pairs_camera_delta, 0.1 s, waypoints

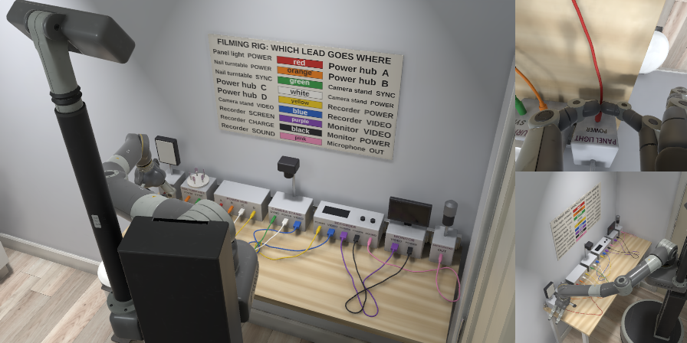R -367 101 2056, 16 67 72, -94 -13 33, 0, tips 0 -14 159, 30 119 162, 0 9 161, -30 123 158. Base. Camera 1312, -6 -81 -59

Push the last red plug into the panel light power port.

position x=+0 y=-3 z=+0 rotation rx=-0.4 ry=-0.1 rz=+0.0 thumb thumb_x=+0 thumb_y=+9 thumb_z=-5 index index_x=+0 index_y=-6 index_z=+4 middle middle_x=+0 middle_y=-16 middle_z=-10 ring ring_x=+0 ring_y=-8 ring_z=+6 | base forward=+0 left=+0 turn_left=+0.0
